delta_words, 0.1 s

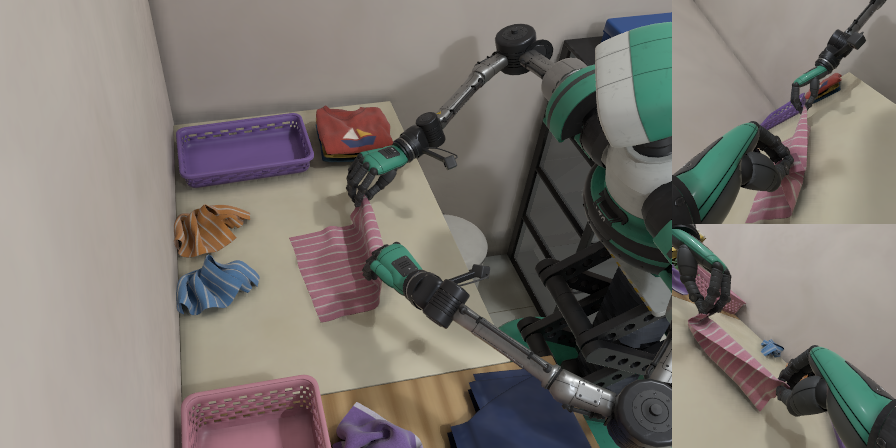R 55 943 1051, -49 81 -33, -66 -59 -47, 0, tips 16 46 122, 21 58 125, 4 53 124, -12 51 122, -28 53 109. L 100 942 841, -22 86 46, 47 50 -72, 0, tips 15 -50 120, 22 -55 125, 4 -55 124, -12 -51 122, -28 -53 109. Base. Camera 1772, 0 69 72, 100 0 0

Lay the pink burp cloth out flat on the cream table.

R right 20 down 13 away 3 tipnear 1 ccw 1 tipleft 2t502513494i499487495m501497499r500500500l500500500 L right 22 down 13 away 4 tipleft 1t502491496i498511496m500504498r500500500l500500500 B500500500
